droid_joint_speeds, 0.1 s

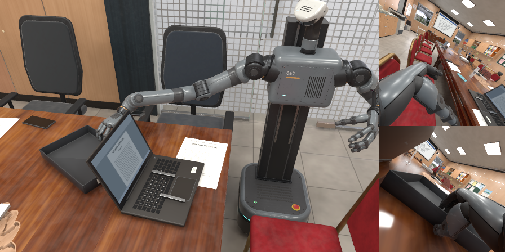R joints -7 54 45 61 77 -40 -39, 392 -857 33, 43 -22 -87, 77 -40 49, 38, tips 16 19 124, 26 74 125, 6 74 125, -15 75 121. L joints 1 48 10 134 -107 55 -115, 458 101 248, 16 -90 -41, -99 -17 -1, 96, tips 17 13 122, 29 -106 124, 6 -107 125, -18 -107 121. Torso joints 546. Camera 1390 -298 874, -81 -15 -57, -17 98 0

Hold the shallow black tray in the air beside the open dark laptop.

[0.00, 0.00, 0.00, 0.00, 0.00, 0.00, 0.00, 0.64, 0.001, 0.029, 0.000, 0.000, -0.023, -0.001, 0.000, -0.029, 0.000, 0.004, -0.033, 0.000, 0.00, 0.00, 0.00, 0.00, 0.00, 0.00, 0.00, 0.00, 0.000, 0.000, 0.000, 0.000, 0.000, 0.000, 0.000, 0.000, 0.000, 0.000, 0.000, 0.000, 0.000]
